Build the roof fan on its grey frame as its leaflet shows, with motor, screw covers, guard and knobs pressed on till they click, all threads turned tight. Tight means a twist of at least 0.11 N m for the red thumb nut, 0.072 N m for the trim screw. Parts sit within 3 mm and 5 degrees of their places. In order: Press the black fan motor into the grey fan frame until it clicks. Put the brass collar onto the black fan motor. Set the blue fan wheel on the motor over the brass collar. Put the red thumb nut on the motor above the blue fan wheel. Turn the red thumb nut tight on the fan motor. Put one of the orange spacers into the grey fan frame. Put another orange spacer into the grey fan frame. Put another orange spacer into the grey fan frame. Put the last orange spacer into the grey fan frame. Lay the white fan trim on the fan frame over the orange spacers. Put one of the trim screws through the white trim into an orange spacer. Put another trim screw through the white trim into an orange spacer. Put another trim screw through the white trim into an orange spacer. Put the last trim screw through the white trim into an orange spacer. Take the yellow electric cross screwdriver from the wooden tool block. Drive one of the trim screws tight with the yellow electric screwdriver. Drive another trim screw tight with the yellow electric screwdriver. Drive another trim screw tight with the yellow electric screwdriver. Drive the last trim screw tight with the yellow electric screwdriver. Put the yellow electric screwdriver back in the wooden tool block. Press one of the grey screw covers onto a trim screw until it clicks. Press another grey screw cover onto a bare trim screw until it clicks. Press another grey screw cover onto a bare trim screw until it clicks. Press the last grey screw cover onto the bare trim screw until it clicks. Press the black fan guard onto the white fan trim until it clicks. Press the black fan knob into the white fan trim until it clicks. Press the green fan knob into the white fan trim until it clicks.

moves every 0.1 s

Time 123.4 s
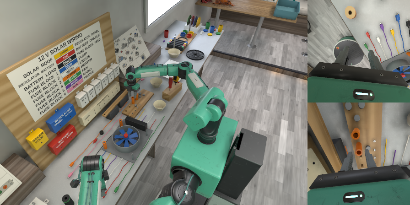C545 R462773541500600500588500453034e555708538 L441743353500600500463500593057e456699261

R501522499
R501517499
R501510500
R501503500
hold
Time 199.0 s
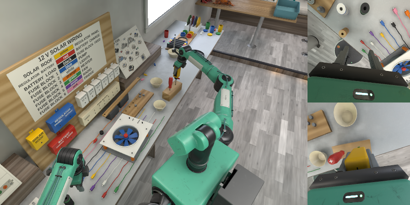C545 R547743583479597516562500579042e610704498 L421732354499600500489500599057e411695263

R500457498
R500459497
R501464490500499500500
R501470479500497500500
R503481459500493500500
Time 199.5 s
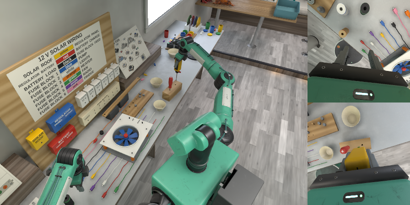C545 R547726577479597516559500580042e610699497 L421732354499600500489500599057e411695263

R504492441500490500500e541506487
R505497432500489500500e544507484
R504498430499489500500
R503498430499489500500
R501500431499489500500
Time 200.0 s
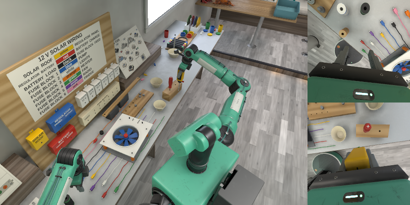C545 R548725543477596512543499590042e631704489 L421732354499600500489500599057e411696263

R497499431499488500500
R492499431499487500500
R486499432499487500500
R479499434499487500500
R471499437499487500500
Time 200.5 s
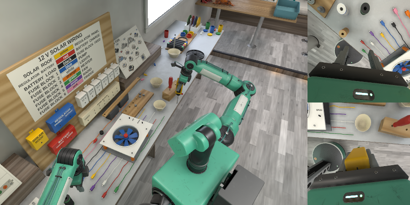C545 R541725509474596507522499598042e639707484 L421732354499600500489500599057e411696263

R465499441499487500500e478489512
R458499446499487500500e469483516
R453498450499488500500
R449498454499488500500
R446499458499488500500
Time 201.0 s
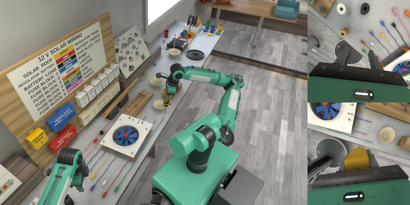C545 R517725484475597500500500600042e622699493 L421732354499600500489500599057e411696263

R445499460500488500500e440482517
R445499460500489501500e438483513
R446499461499489501500e438484509
R450502464499490501500e441488505
R466512475500493500500
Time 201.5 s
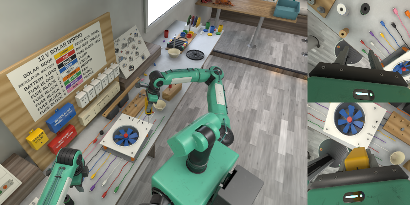C545 R490726465475597495481500598042e591691499 L421732353499600500489500599057e411695263

R483519487500496501500
R495514496
hold
hold
hold
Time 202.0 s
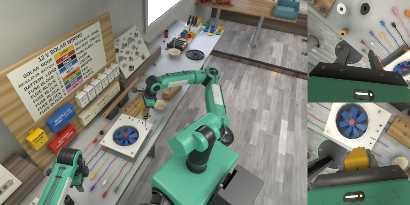C545 R487731464474596495479500598042e586693499 L421732354499600500489500599057e411696263

R501499499
hold
R503501500
R504506501
R504509501
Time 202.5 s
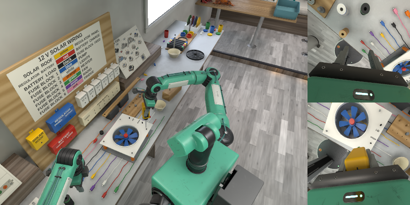C545 R488733464474597495479500598042e587693500 L421732353500600500489500599057e411696263

R503508500
R502506500
R502505500
R501506499
R501508500
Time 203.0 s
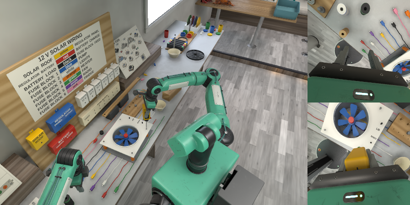C545 R488736464475597495479499598042e588695500 L421732353499600500489500599057e411696263

R501509500
R500509500499500500500
hold
R500510500
hold
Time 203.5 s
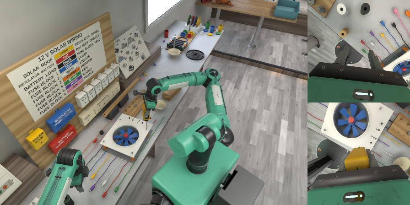C545 R488736464475597495479500598042e587695500 L421732353500600500489500599057e411696263

hold
hold
hold
hold
hold
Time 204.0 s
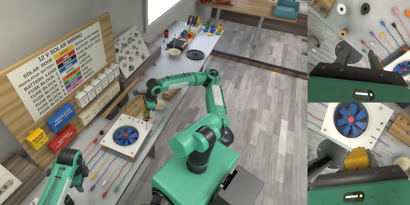C545 R488736464475597495479500598042e588695500 L421732353499600500489500599057e411696263

R501509500
hold
hold
hold
R500509500
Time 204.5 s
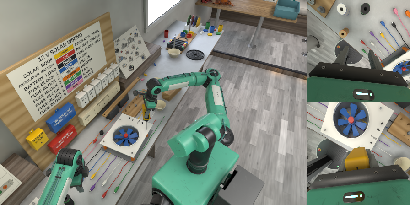C545 R488737464475597495479500598042e588696500 L421732353499600500489500599057e411696263

hold
R501509499
hold
R501509500
hold
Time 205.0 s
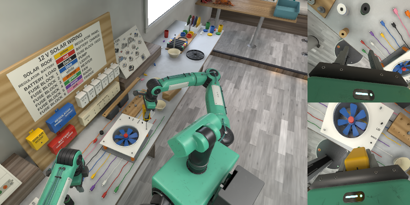C545 R488737464475597495479499598042e588696500 L421732353499600500489500599057e411696263

hold
hold
hold
R501509499
hold
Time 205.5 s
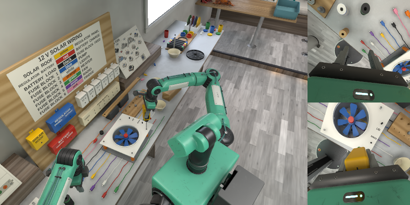C545 R488737464475597495479499598042e588696500 L421732353499600500489500599057e411696263

hold
hold
hold
hold
R501508501
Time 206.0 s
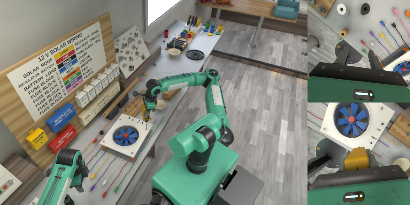C545 R488737464475597495477499597042e587696500 L421732353500600500489500599057e411696263

hold
hold
hold
hold
R501504500
R501500500
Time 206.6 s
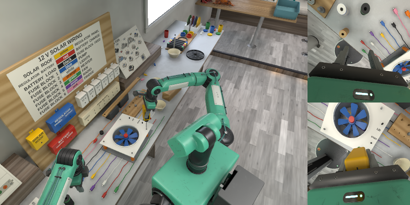C545 R488737464475597495478499597042e588696500 L421732353500600500489500599057e411696263

R501500500499499500500
R501498499499497500500
R501489498500497500500e498493499
R500480496
R496481487500499500500
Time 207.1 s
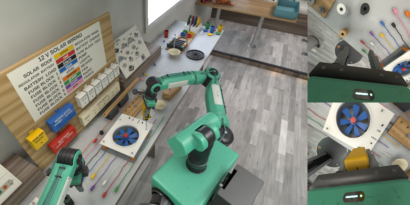C545 R488732463475597493474500597042e587694500 L421732354499600500489500599057e411695263

R490490475500498500500
R483496461500497500500
R478498451500496501500e458488495
R476499444500495501500e450486491
R476499442500495500500e445487487
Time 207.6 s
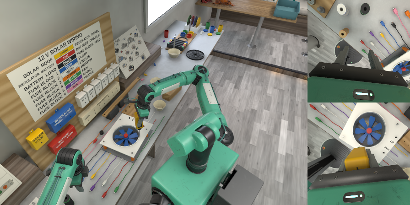C545 R477731440476597492468500595042e569688498 L421732353499600500489500599057e411695263

R476499443500496500500e445488484
R478499447500496500500e449490482
R483499458e460492484
R488498470499498501500
R495498484
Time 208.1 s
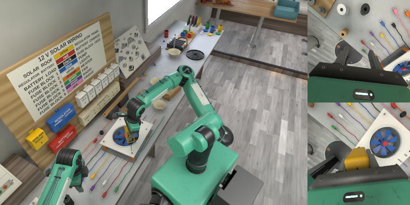C545 R467732419476597491463500593042e545683489 L421732353500600500489500599057e411695263

R500498495500499500500
hold
hold
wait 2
R502499501
R503499502
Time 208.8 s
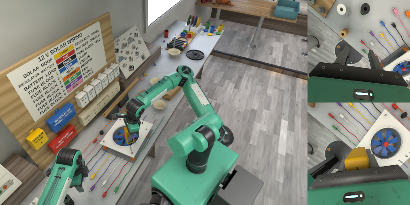C545 R466732418477597491463500593042e544683489 L421732353500600500489500599057e411695263

hold
hold
R502499500
hold
R502501500
R502505500
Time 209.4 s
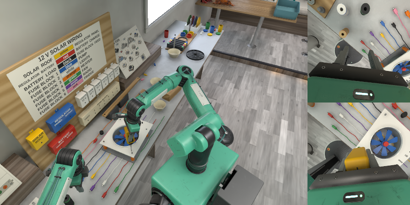C545 R467732418477597491463500593042e544683489 L421732353500600500489500599057e411695263

R503508500
R503507500
R502505500
R501505500
R501505499
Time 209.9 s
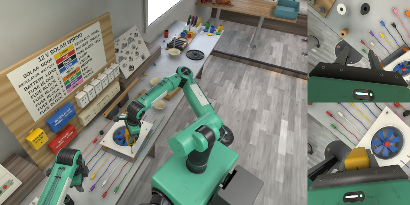C545 R467736418477597491463500593042e544685490 L421732353499600500489500599057e411695263

R501506500
R501508500
R501509500
hold
hold
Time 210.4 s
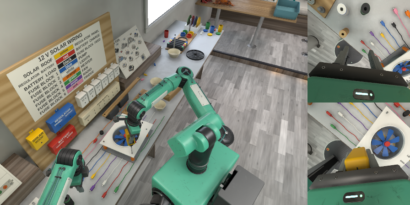C545 R467736418477597491463500593042e544685490 L421732353499600500489500599057e411695263

hold
R501509500
hold
R501509500
hold
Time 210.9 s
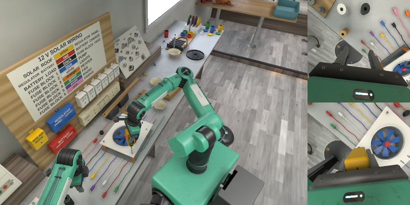C545 R467736418477597491463500593042e544686490 L421732353499600500489500599057e411696263

R501509500
hold
R501509500
hold
R501509500
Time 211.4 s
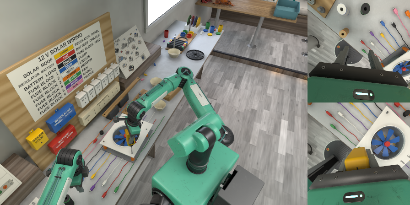C545 R467737418477597491463500593042e544686490 L421732353499600500489500599057e411696263

hold
R501509500
hold
hold
R501509500
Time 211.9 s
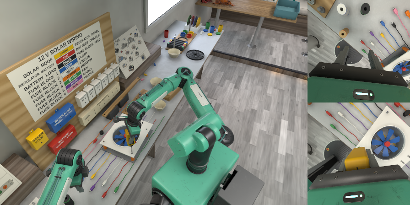C545 R467737418477597491463500593042e544686490 L421732353499600500489500599057e411695263

hold
hold
R501509500
hold
hold
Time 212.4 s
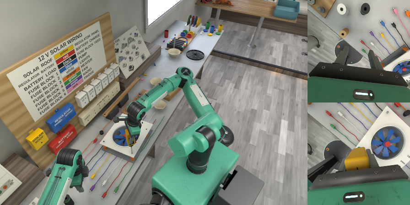C545 R467737418477597491462500593042e544686490 L421732353499600500489500599057e411695263

hold
hold
hold
hold
hold
hold
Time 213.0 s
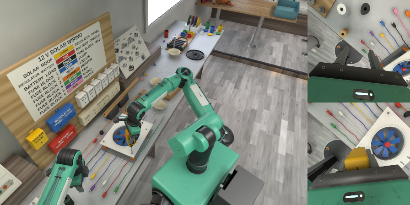C545 R467737418477597491461500592042e544686490 L421732353499600500489500599057e411695263

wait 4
R501504501
R501501501
R501500500499499500500
R501498500500497500500
R501490500500497501500
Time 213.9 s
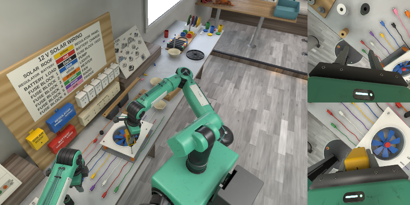C545 R467737418477597490459500591042e544687490 L421732353500600500489500599057e411696263

R499481501e501490497
R490481505e497491496
R478489510500501500500e490498495
R464496516e483504493
R453499521500502500500e477506490
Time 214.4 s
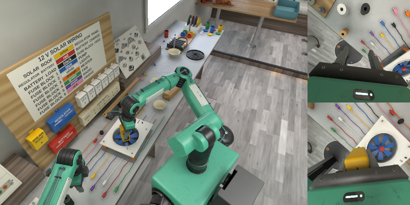C545 R460731421477597489459500591042e541684488 L421732353499600500489500599057e411695263

R446499524500502501500e474507488
R444499525e471507485
R446499524501502501500e470507483
R449499523501502501500e469507481
R459498519500502501500e475505483
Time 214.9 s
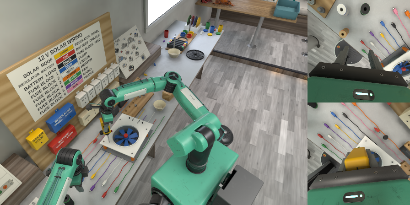C545 R429732435477597490461500592042e526688480 L421732353499600500489500599057e411695263

R471499514
R486498507
hold
hold
hold
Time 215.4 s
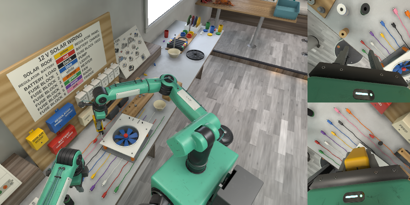C545 R421732439476597490463500593042e521689476 L421732353499600500489500599057e411695263

R502503501
R503507501
R503508501
R503505501
R502505500
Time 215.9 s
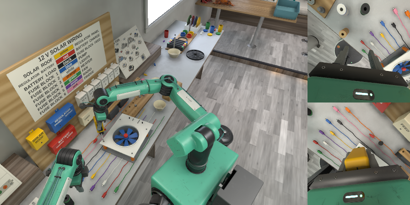C545 R422735439476597490463500593042e521691477 L421732353500600500489500599057e411696263

R502505500
R501506500
R501507500
R501508500
hold
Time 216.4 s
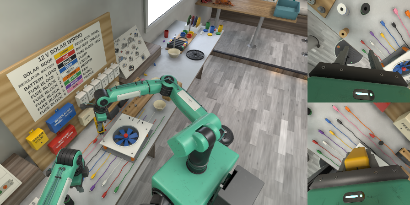C545 R422736439476597490463500593042e521691477 L421732353499600500489500599057e411695263

hold
R500508500
hold
R500509500
hold
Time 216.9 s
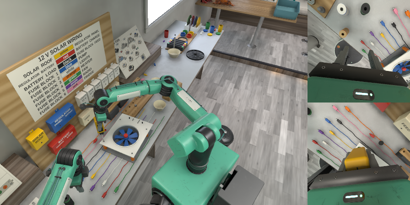C545 R422736439476597490463500593042e521691477 L421732353499600500489500599057e411696263

hold
hold
hold
hold
R501508500
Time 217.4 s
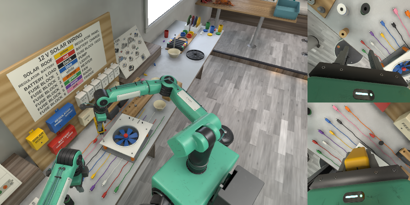C545 R422736439477597490463500593042e521692477 L421732353499600500489500599057e411696263

hold
R501508500
hold
hold
R500508500
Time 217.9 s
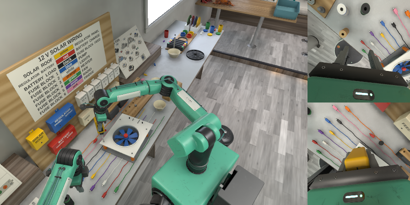C545 R422736439476597490463500593042e521692477 L421732353499600500489500599057e411696263

hold
R501508500
R501508500500500501500
hold
hold
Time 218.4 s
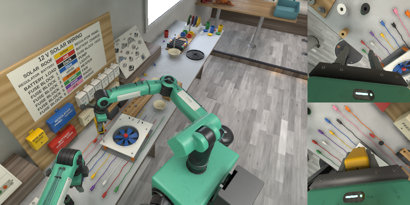C545 R422737439476597491462500593042e521692478 L421732353499600500489500599057e411696263

R500508501
hold
hold
R501507500
hold
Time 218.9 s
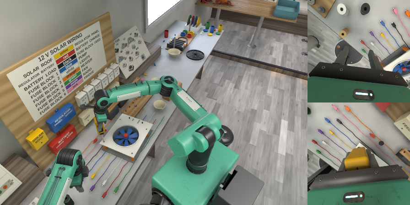C545 R422737439476597490462500593042e521692478 L421732353499600500489500599057e411696263

hold
hold
R500507501
hold
hold
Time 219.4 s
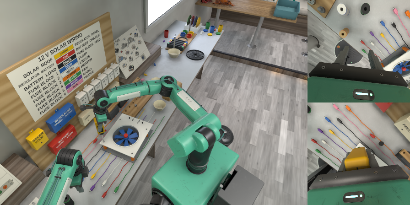C545 R422737439476597490460499592042e521692477 L421732353499600500489500599057e411695263

hold
R500503501
R500500501
R501499501500500500500
R501497500500497501500
R502489501500497501500
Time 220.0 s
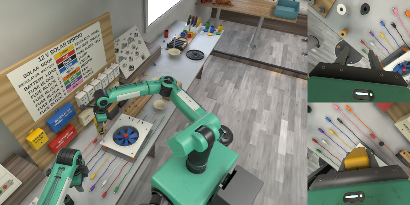C545 R422737439477597489459500591042e521693478 L421732353500600500489500599057e411696263

R503480503e500490498
R507480511e506489502
R512488522500501500500
R518496537
R522498548500502500500
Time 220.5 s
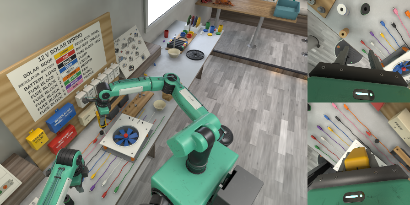C545 R426731448476597489459500591042e527690481 L421732353500600500489500599057e411695263

R526499555e531505521
R527499556500502500500e533505520
R526499555500502500500e530505517
R524499551500502500500e526506514
R520499541e520504510
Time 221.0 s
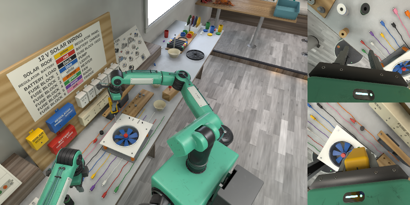C545 R439731476476597490462500592042e543693491 L421732353500600500489500599057e411696263

R515498529501501500500
R509498515
hold
hold
hold
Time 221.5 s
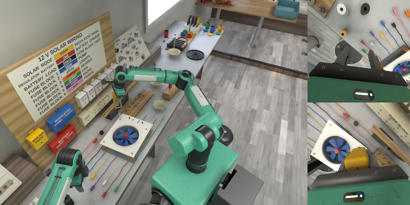C545 R442731484476597491463499593042e547693493 L421732353500600500489500599057e411695263

R501504501
R502509501
R502509501
R502505500
R502505499
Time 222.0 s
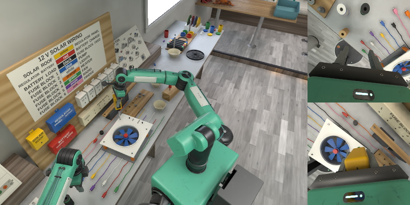C545 R442735484476597491463499593042e548695494 L421732354500600500489500599057e411695263

R502505499
R501506500
R500508500
R500509500
hold
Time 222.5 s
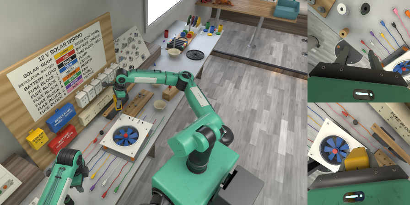C545 R443736484476597491463499593042e548696494 L421732353499600500489500599057e411695263

hold
hold
hold
hold
R501509500
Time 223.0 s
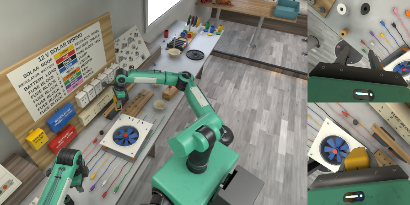C545 R443736484476597491463499593042e547696494 L421732353499600500489500599057e411695263

hold
R500509500
hold
hold
hold
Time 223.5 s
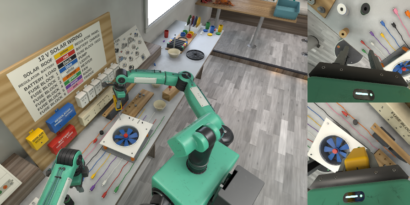C545 R443736484476597491463499593042e547696494 L421732353499600500489500599057e411695263

R501509500
hold
hold
R500509500
hold
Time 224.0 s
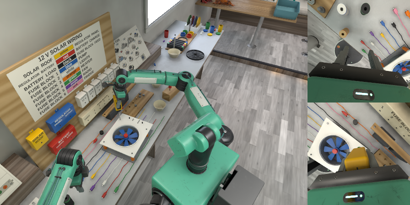C545 R443737484476597491463499593042e548696494 L421732353499600500489500599057e411695263

hold
hold
R501509500
hold
hold
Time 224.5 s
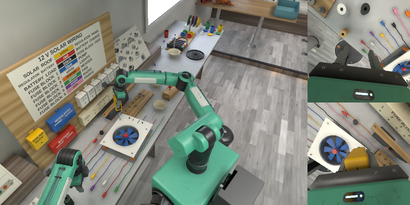C545 R443737484476597491463499593042e548696494 L421732353499600500489500599057e411695263

hold
hold
R500509500
hold
hold
